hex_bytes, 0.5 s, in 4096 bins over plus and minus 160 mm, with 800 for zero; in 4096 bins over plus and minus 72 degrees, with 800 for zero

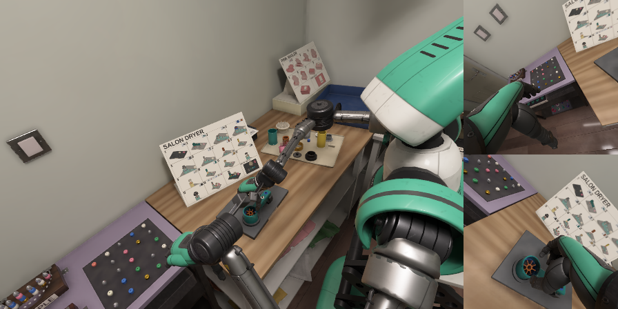R -32 697 609, 1 100 0, -81 1 59, 29, tips 15 17 124, 15 77 126, 7 44 74, -10 41 66, -21 39 59. L -150 521 294, 0 100 0, 85 0 -52, 96, tips 15 12 123, 21 -106 124, 4 -106 125, -13 -107 122, -28 -104 102. Base. Camera 799, -9 59 80, 99 15 0

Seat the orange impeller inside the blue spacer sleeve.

7B87AD855800800800B31800800800800800800800800800800800800800800800800800800800800800000800800800800800800800800800800800800800800800800800800
